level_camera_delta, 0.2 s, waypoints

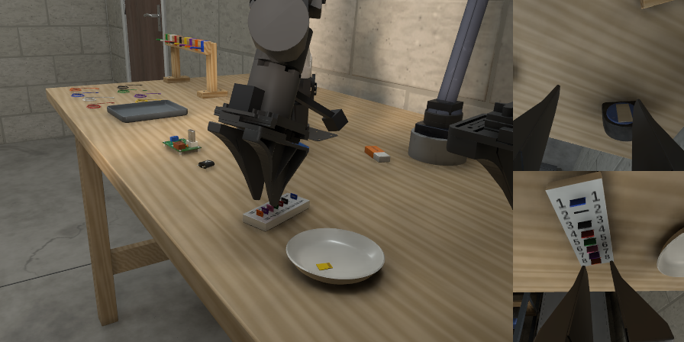R 16 221 511, -24 92 -29, 77 0 -64, 24. L 236 144 296, 1 100 4, 64 2 -77, 75. Camera 260, 1 35 94, 100 -2 0

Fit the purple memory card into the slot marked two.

R500505502501500500500 L500500500
